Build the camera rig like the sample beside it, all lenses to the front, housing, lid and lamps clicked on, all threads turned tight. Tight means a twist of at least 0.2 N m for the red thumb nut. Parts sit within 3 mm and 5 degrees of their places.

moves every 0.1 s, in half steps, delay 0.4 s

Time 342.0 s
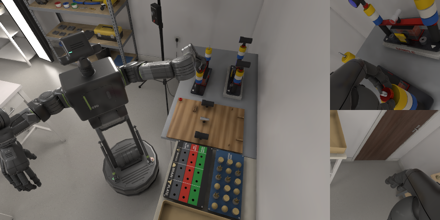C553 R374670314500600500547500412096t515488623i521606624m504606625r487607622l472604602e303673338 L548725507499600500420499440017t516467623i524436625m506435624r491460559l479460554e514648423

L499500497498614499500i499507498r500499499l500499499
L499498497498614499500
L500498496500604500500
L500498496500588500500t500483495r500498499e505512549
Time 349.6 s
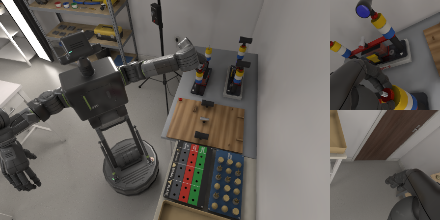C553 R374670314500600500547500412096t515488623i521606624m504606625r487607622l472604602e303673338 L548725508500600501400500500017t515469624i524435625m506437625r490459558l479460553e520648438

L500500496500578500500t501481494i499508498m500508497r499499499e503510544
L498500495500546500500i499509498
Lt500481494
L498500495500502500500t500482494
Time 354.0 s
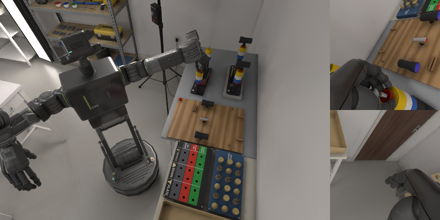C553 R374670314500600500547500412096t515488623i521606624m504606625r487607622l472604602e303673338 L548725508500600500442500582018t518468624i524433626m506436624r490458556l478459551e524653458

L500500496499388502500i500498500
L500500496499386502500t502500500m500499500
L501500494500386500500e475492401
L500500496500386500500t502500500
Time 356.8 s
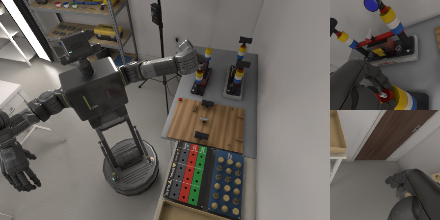C553 R374670314500600500547500412096t515488623i521606624m504606625r487607622l472604602e303673338 L548725507499600501401499484017t517468624i523437625m506436625r490459558l479460553e518648433

L500500500498594499500
L500500500500572500500e501504543
L501500498500540500500
hold
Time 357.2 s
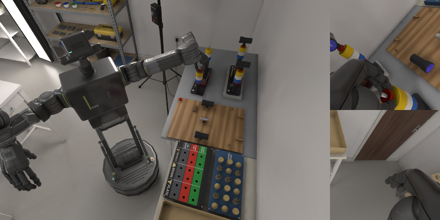C553 R374670314500600500547500412096t515488623i521606624m504606625r487607622l472604602e303673338 L548725508500600501421500561017t517469624i523438625m507436625r490458556l478459551e523650453

Lt498484494r500499499
hold
L501500498502492501500t498489497i500504499m500505498r500499500
L501500498502466501500t500497500i500501500m500501500r500500501
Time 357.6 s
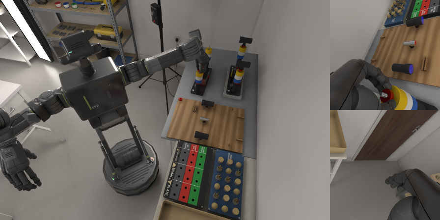C553 R374670314500600500547500412096t515488623i521606624m504606625r487607622l472604602e303673338 L548725508501600500453500588017t517468624i523437625m507436625r490458556l478458551e524652462

L502500496500436500500t500501500i500499500m500499500r500501500
L502500496500410500500t501501500i499498500m500499500r500501500
L500500496500394500500t501501500i500497500m500498500e485472435
L500500496500386500500t502501500m500498500
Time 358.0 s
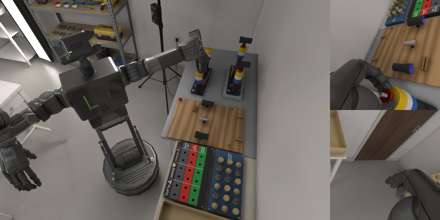C553 R374670314500600500547500412096t515488623i521606624m504606625r487607622l472604602e303673338 L548725508500600500449500586017t517469624i524437625m507436625r490457556l478458551e524652462

L500500496500386500500i500498500
L500500496502386501500
L500500496502386501500t502500500e469500395
L499500497500390500500
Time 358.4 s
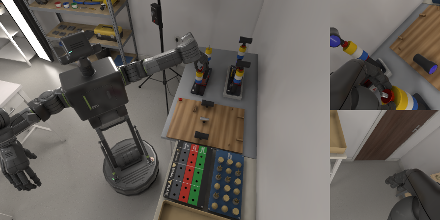C553 R374669314500600500547500412096t515488623i521606624m504606625r487607622l472604602e303673338 L548725508500600500407500537022t515472624i523435625m507434625r490458556l478458551e522648453

L498502499499396502500t502501500e466492429
L499502502502412501500t500500499e469488454
L502500501502430501500t499500500m500501500
L501500503502438501500t499500500e497544456
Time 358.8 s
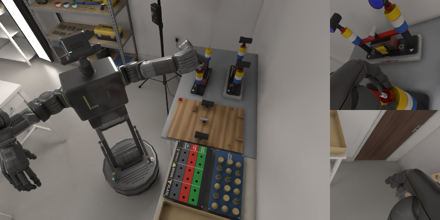C553 R374670314500600500547500412096t515488623i521606624m504606625r487607622l472604602e303673338 L548725507500600500409500459024t517472624i523433625m507432625r490458556l478458551e517646433

L501500503502438501500e513602442
L502500501500432500500e518628446
L500500500500438500500t498498501i500503501m499504501r500501510l501503509
L500500500500462500500
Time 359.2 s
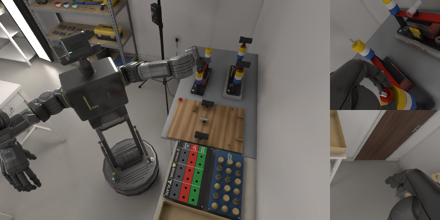C553 R374670314500600500547500412096t515488623i521606624m504606625r487607622l472604602e303673338 L548725507500600499448499415025t518472624i523433625m507432625r490458556l478458551e511645422

L497500501498494499500t498497500i500503500m500501500l500501507
L498502499497534501500t499497499i500501499m500502499r500500502l500499501
L499502497497562501500t500489496i500504498m500505497r500500498l500499498
L498500499498568499500t501483495i499507498m500508497r500500497
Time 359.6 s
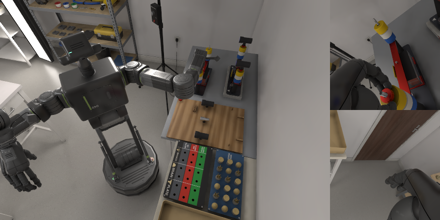C553 R374670313500600500547500412096t515488623i521606624m504606625r487607622l472604602e303673338 L549725507500600501488501401022t516472624i523435626m506434626r490460562l479461556e514666412

L498502499498566499500t501483495i499509498m500508497r500500497l501500497e495418547
L498500499498566499500t500485495m500509497r500500497e505456540
L498500499500574500500t500485495r500500497l501499498
L500500500501584498500t500484494i499509497m499510496r500500497l500500498
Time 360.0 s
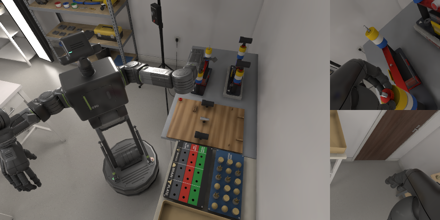C553 R374670314500600500547500412096t515488623i521606624m504606625r487607622l472604602e303673338 L548725507499600500463500407018t516469624i524436625m506435625r490460565l479460558e513660414

L500500500499592497500r500500497l500500498
L498500499498602499500l500500498
L498500499498610499500t500485495i499507498m500508497r500499497l500499498e529494604
L500500500498614499500t501483495m500509497l500499498
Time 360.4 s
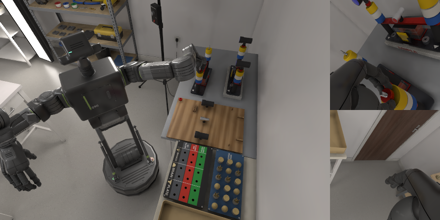C553 R374670314500600500547500412096t515488623i521606624m504606625r487607622l472604602e303673338 L548725507499600500422499437017t516468624i524437625m506436625r490460561l479460555e514649422

L498500499498614499500
L498500499500612500500m500508497r500499499l500499499
L498500499500606500500t500483494i499508498l500499499
L499500497498592499500e507516555
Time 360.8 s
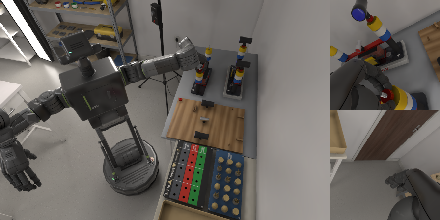C553 R374670314500600500547500412096t515488623i521606624m504606625r487607622l472604602e303673338 L548725507500600500400500507017t516469624i524438625m506437625r490459558l479459553e520648440

L499500497498570499500r499499499e499502542
L499500497500536500500
hold
Lt499484495i499507498r500499500
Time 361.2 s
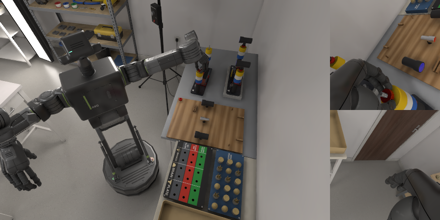C553 R374670314500600500547500412096t515488623i521606624m504606625r487607622l472604602e303673338 L548725508500600500434500575017t517469624i524438625m506437625r490458556l478458551e524651457

hold
L499500497500500500500t499490497i499504498m500505498
Lt500498500i500501500m500501500r500501500
Lt500501500i500499500m500499500
Lt500501500i500499500m500499500
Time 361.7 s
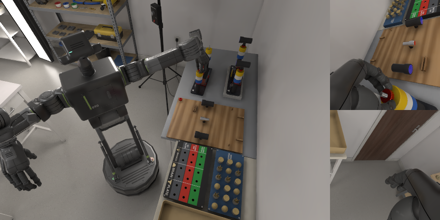C553 R374670314500600500547500412096t515488623i521606624m504606625r487607622l472604602e303673338 L548725508500600500453500589017t517469624i524438625m506437625r490457556l478458551e524652462

Lt500502500i500498500m500498500
Lt500502500i500497500m500497500
L499500497502482501500t500504500i500496500m500496500
L501500498502442501500m500496500
L502500496500408500500m500496500
L500500496501392498500t501500500
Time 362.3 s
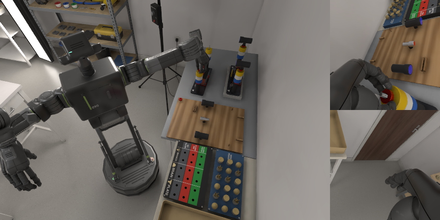C553 R374670314500600500547500412096t515488623i521606624m504606625r487607622l472604602e303673338 L548725508500600500454500589021t516471624i524436625m506435625r490458556l478458551e524652462

L500500496502388501500e483472422
L502500496502388501500i500498500
L501500498502390501500t500499500m500501501
L501500498502392501500
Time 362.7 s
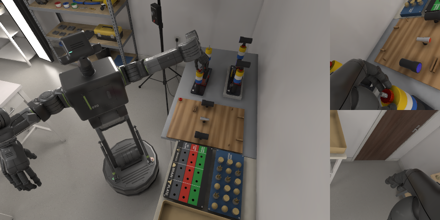C553 R374670314500600500547500412096t515488623i521606624m504606625r487607622l472604602e303673338 L548725508500600500426500568028t516475624i524433625m506431625r490458556l478458551e523650457

L501500498500408500500t498501501i500503501m501503501r500502510l501503509
L500500500500446500500t498501500i500509500m501508500
L499500502500480500500t499497500i500501500m500502500
Lt501482496i499505498m499507497r500499500l500499500
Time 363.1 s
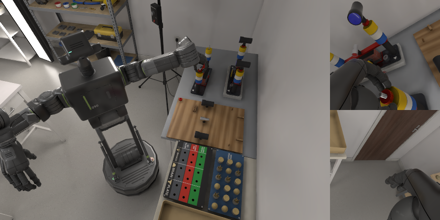C553 R374670314500600500547500412096t515488623i521606624m504606625r487607622l472604602e303673338 L548725507500600500400500494029t517475624i524431625m506430625r490458556l478458551e519646440

Lt502472491i498508497m499512495r500500497l501500497
Lt503472489i498512496m499513494r500500497l501500497
L502500501502518501500t502474489i498512496m500515494r500500497l501500497e503494517
L502500501502554501500i498513496r500500497
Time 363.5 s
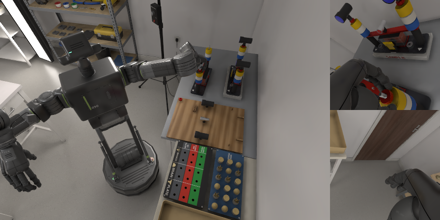C553 R374670313500600500547500412096t515488623i521606624m504606625r487607622l472604602e303673338 L549725507501600500412501452024t515475624i524437625m507433626r490460566l479461559e516647428

L499500502499588502500l500500498
L499500502498604499500t500474489r500500497l500500498
L499500502498604499500e521502593
L500500500500604500500i499512496r500499497l500499498
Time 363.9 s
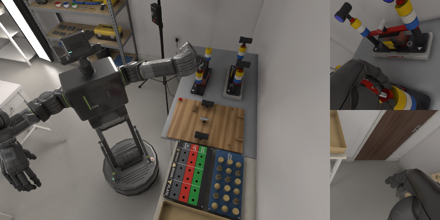C553 R374670314500600500547500412096t515488623i521606624m504606625r487607622l472604602e303673338 L548725507500600500410500456016t517467623i523437624m506435624r490460562l479461556e516646429

L500500500500592500500
L499498497498564499500
L499498497498534499500t497474489m499513495r500499499l500499499
L499498497500514500500
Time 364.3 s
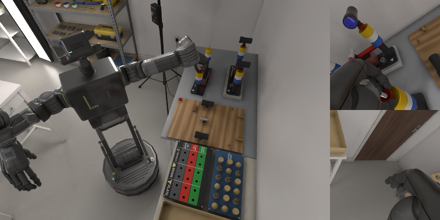C553 R374670314500600500547500412096t515488623i521606624m504606625r487607622l472604602e303673338 L548725507500600500402500522015t519467624i523437625m507436624r490460559l479461554e521647447

hold
Lt495474489r499499499l500499499
hold
hold
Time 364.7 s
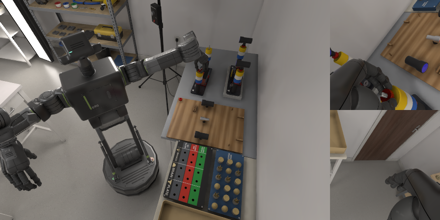C553 R374669314500600500547500412096t515488623i521606624m504606625r487607622l472604602e303673338 L548725508500600500424500565015t520467623i524437625m506437624r490459557l479459552e523649457

Lt494474489r500499500
L502498496
hold
hold
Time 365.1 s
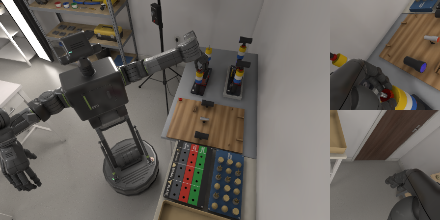C553 R374670314500600500547500412096t515488623i521606624m504606625r487607622l472604602e303673338 L548725508500600500425500566015t519467623i524438625m506437625r490458556l478458551e523649457

L502500496500502500500t496484494i499507498m500508497
Lt500497500i500501500m500502500
Lt500501500i500499500m500499500
Lt500501500i500498500m500498500
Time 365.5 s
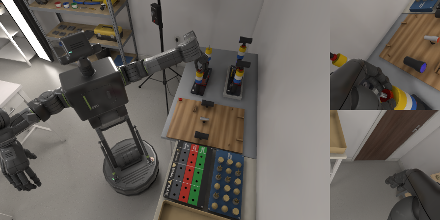C553 R374670314500600500547500412096t515488623i521606624m504606625r487607622l472604602e303673338 L548725507500600500425500566015t518467624i524438624m506436625r490457556l478458551e523649457

Lt500501500i500498500m500498500
L499500497500492500500t500501500i500497500m500497500
L501500498500462500500t499505500i500496500m500496500r500502502l500501502
L502500496500428500500t498506500r500503504l500501503
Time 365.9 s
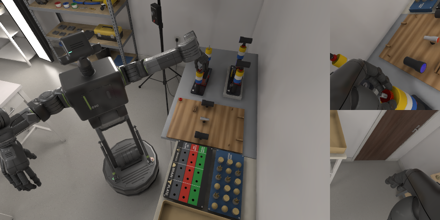C553 R374670314500600500547500412096t515488623i521606624m504606625r487607622l472604602e303673338 L548725507500600500425500566018t518469624i524437625m506436625r490457556l478458551e523649457

L500500496500410500500t497506500i500497500m501498500r500502506l501502506
L497500496502406501500t497505500l500501504e481484426
L498500499502406501500t498501501i500499501m501499501l500500502
L500498500500408500500t500499500m500501500r500500502l500500502
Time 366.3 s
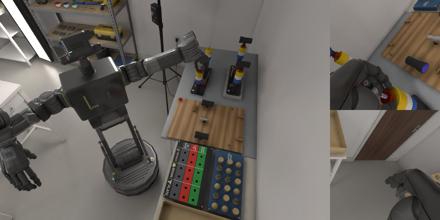C553 R374670314500600500547500412096t515488623i521606624m504606625r487607622l472604602e303673338 L548725507500600500418500558024t518472624i524434625m506432625r490458556l478458551e522649455

L500498500500408500500r500500502
L500498500502412501500t501496500i500503500r500500503l501501503
L500498500502442501500t500491500i500506499e481502453
Lt500490501i500506500
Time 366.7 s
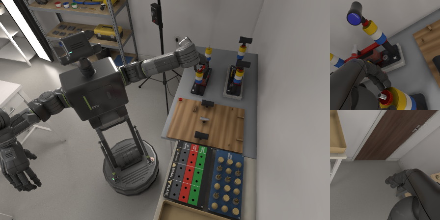C553 R374670314500600500547500412096t515488623i521606624m504606625r487607622l472604602e303673338 L548725507500600500400500495034t514478624i524431625m507428626r490460562l478460556e519646440

L498500499500496500500t500499500i499501500
L497500501500498500500t501490496i499506498m499507497r500500499l500500499
Lt502479492i498512496m499513496r500500497l500500497
L498500499499508502500t504469488i498517495m499517494l501500497
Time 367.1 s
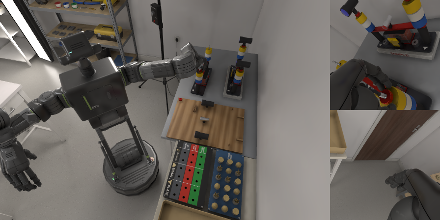C553 R374670314500600500547500412096t515488623i521606624m504606625r487607622l472604602e304673337 L549725507500600500418500442028t515473624i524432626m507428626r490460565l479461559e515647426

L498498499499544502500t504469488r500500497
L496498498500580500500r500500497l501499498
L498500499500602500500l501499498
L496498503500608500500r500500497l500500498e528500601
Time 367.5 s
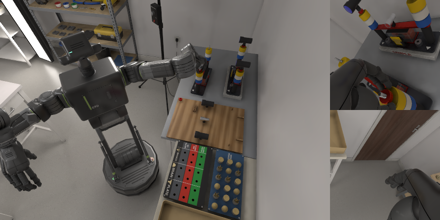C553 R374670314500600500547500412096t515488623i521606624m504606625r487607622l472604602e303673338 L549725507500600500420500440028t514473624i524433626m507428626r490460564l478461558e514647425

L496498504498608499500l500500498
L496498503498602499500t495471488r500499497l500500498
L497498505501574498500
L502498510501544498500i497510496r500499498l500499498
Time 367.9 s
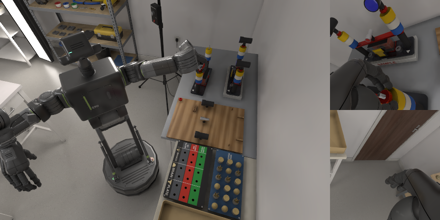C553 R374670314500600500547500412096t515488623i521606624m504606625r487607622l472604602e303673338 L548725506500600501402500483025t522472624i525436626m505428626r490460561l479460555e518647436

L504498511501520498500
hold
Lt491477490r499499499l500499499
L504496511
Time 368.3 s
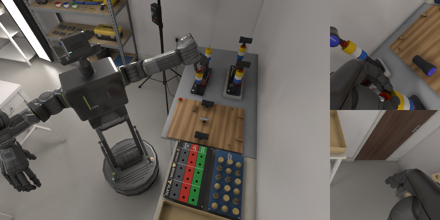C553 R374670313500600500547500412096t515488623i521606624m504606625r487607622l472604602e303673338 L548725505500600500412500547017t527467623i524440625m506430625r490459558l479460553e522648451

Lt494478491
Lt492485494i499506497m500511496r500500502l500501501
L504496511503502499500t489499500i500498500m501505499r500501506l501502505
Lt489521506i501488502m501494502l500501505
Lt488524506i501489502m501493502l501501507
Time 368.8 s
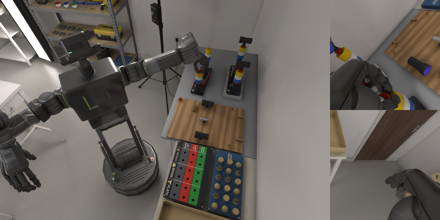C553 R374670313500600500547500412096t515488623i521606624m504606625r487607622l472604602e303673338 L547725505500600499416500555016t528466622i523439625m505430625r490458556l478458551e522649454

Lt486527505m500495501r500500502
L497502514502492501500t484527505r500500502l501501503
L498504517502460501500t482527503r500500502
L499506520502428501500t480526502r500500502e490486457
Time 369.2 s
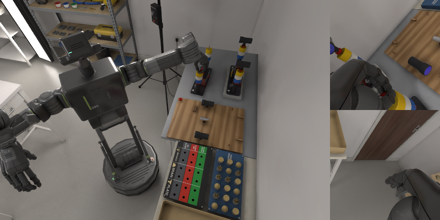C553 R374670314500600500547500412096t515488623i521606624m504606625r487607622l472604602e303673338 L548725506500600499417501555005t526456619i523437624m506435624r490459561l478460555e522649453

L502500505500412500500t499500500r500500502e484482434
L499498497500406500500t506490500m500500501
L501498494500404500500t507489500r500501501
L500500496502406501500t504493500
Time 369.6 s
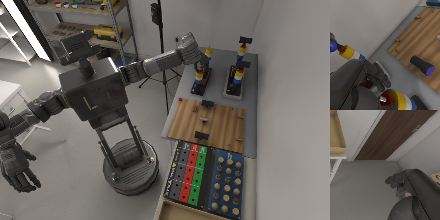C553 R374670313500600500547500412096t515488623i521606624m504606625r487607622l472604602e303673337 L548725507500600501411500545035t513481625i524431625m506430625r490459564l479461559e522648452

L501500498501406503500
L500500500502412501500t501498500i500501500m500503500e470502434
L499500502500442500500t500493500i500507500m500508500
L499500502500478500500t500495500i500509500m500505500
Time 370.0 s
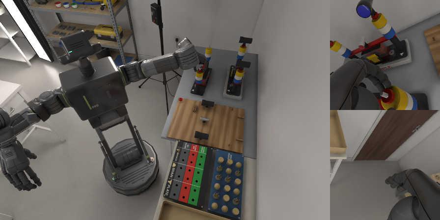C553 R374670314500600500547500412096t515488623i521606624m504606625r487607622l472604602e303673338 L548725507500600500402500481033t513479624i524431625m506431625r490459566l479461560e518646437

Lt500495500i500504500m500499500
L500502500499498502500t500495500i500499500
Lt500499500i500501500m500501500
L500502500500508500500t501489497i499508498m499508498r500499499l500500499
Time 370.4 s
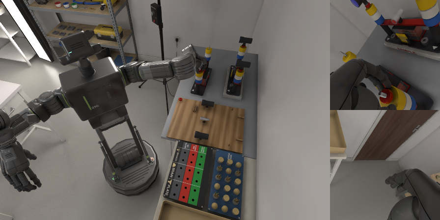C553 R374670313500600500547500412096t515488623i521606624m504606625r487607622l472604602e303673338 L548725507500600500428500430026t515474625i524433625m507433625r490460566l479461560e513647423

L500502500500544500500t502478492i498514496m499513496r500500497l500500497e519516520
L500502500500582500500t503471488i497517494m499516494l501500497
L500500500500602500500r500500497
L500500500498608499500t500472488i497517494m500514494r500500497l501499497
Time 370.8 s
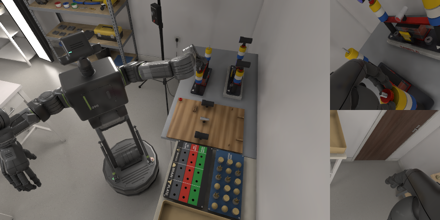C553 R374670314500600500547500412096t515488623i521606624m504606625r487607622l472604602e303673338 L548725507500600500431500428021t515470625i524435626m507433625r490460566l479461560e513647423

L501500498498608499500t497472488e525496597
L500500496498604499500t493473488m501511495r500500497l500500498
L497500496501578498500t491473488r500499497l500500498
L496500498501546498500t489474488i499516494l500500498
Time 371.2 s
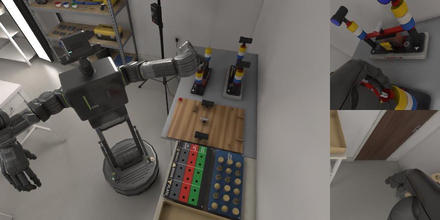C553 R374670314500600500547500412096t515488623i521606624m504606625r487607622l472604602e303673338 L548725508499600501406499467015t520468624i523437625m505438625r490460563l479461557e518648432

L497498501500522500500
Lt487475489i498512495m500512495r500499498l500499499
hold
Lt485476489i498511496l500499499
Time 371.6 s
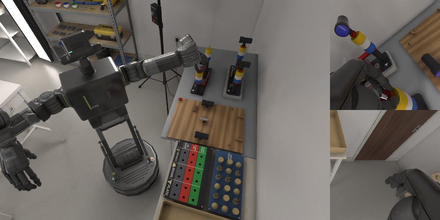C553 R374670314500600500547500412096t515488623i521606624m504606625r487607622l472604602e303673338 L548725507500600500405500532011t524466623i523441625m505439624r490460559l479460554e522649448

Lr500499499l500499499
Lt494483494i499508497m501510496
Lt496494498i499502499m501504498
Lt500501500i499499500m500500499r500501501l500501501
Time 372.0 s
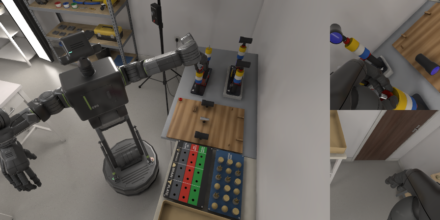C553 R374670314500600500547500412096t515488623i521606624m504606625r487607622l472604602e303673338 L548725507500600500409500541010t524465623i523442624m504438624r490459557l478459552e522649450

Li499498500m500499500
Lt499502500i499498500m500498500
Lt499502500i500498500m500498500
Lt497507500i500494500m500494500r500500501l501500501
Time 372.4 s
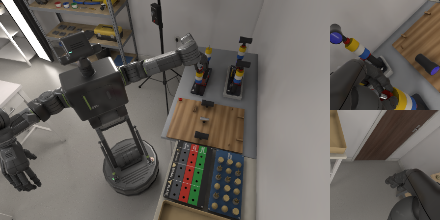C553 R374670314500600500547500412096t515488623i521606624m504606625r487607622l472604602e303673338 L548725507500600500409500541011t523466623i524441624m505437624r490458556l478459551e522649450

Lt494512501i500489501m501490501r500500502
Lt494509501i500488501m501493501r500499504l501501505
Lt495505501i500489501m501497501r500500504
Li500496500m501501500l500501503
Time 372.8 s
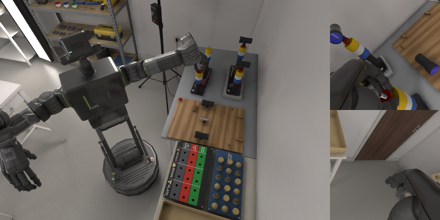C553 R374670314500600500547500412096t515488623i521606624m504606625r487607622l472604602e303673338 L548725507500600500409500541017t523468623i523438625m504435624r490459557l478460552e522649450

Lt498500500i500501500r500500502l500500502
Li500503500r500500502l500500502
Lt499500500i500503500
Lr499500502l500500502
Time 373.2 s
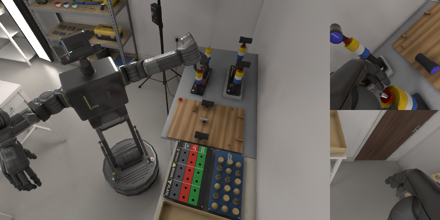C553 R374670314500600500547500412096t515488623i521606624m504606625r487607622l472604602e303673338 L548725508500600500409500541038t517479624i523424626m505427626r490459562l479461557e523649451

hold
Lr500501501
L499494497r500501501
L499476497
L498454499
L498430499
